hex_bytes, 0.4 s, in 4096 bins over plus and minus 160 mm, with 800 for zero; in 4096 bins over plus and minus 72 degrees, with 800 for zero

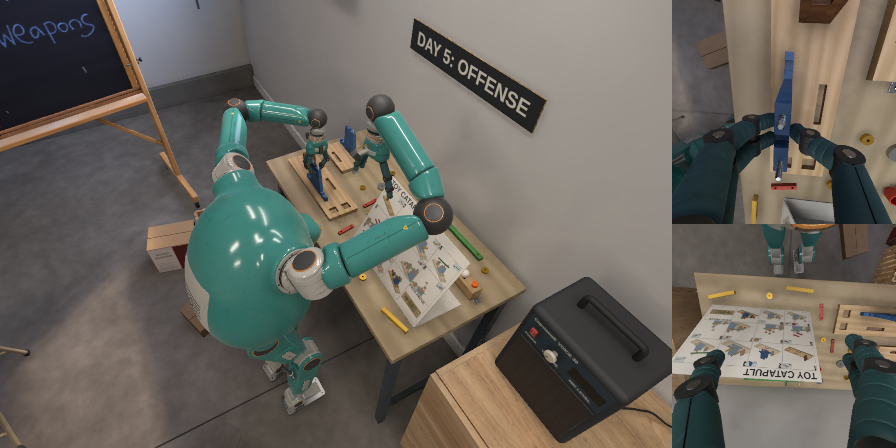R 107 799 885, 0 100 0, -56 0 83, 126, tips 0 -75 146, 12 74 147, -12 74 147. L -85 1070 1248, -6 100 -2, 88 6 46, 11, tips 0 13 145, 12 -15 147, -12 -15 147. Base. Camera 1204, 0 75 66, 100 1 0

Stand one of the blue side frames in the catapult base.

80080080080080080000080080080080080080080080080085282A602800800800D558008548068007CD8048007C7804800800800
